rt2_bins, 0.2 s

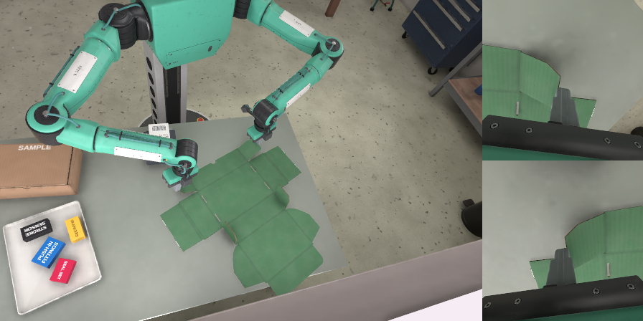R 555 -287 62, 1 -16 -99, -7 99 -16, 0. L 528 101 62, 0 15 -99, -7 99 15, 0. Base. Camera 976 -491 1058, -35 40 -85, 54 82 17

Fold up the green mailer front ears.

0 130 115 112 138 129 128 254 128 142 113 118 127 128 254 128 128 128
